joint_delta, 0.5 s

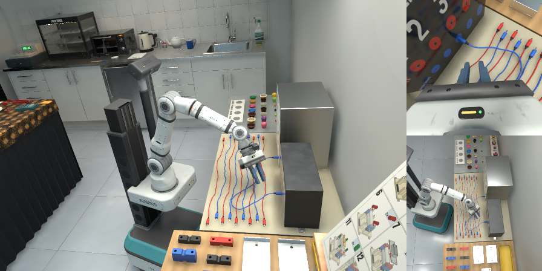R joints -1 15 99 -34 39 56, 669 -70 80, 51 -34 -79, -56 -83 0, 21. Torso joints 226. Base. Camera 998 -1059 909, -45 75 -49, 88 46 -11

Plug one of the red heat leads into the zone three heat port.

R561589377480618618500
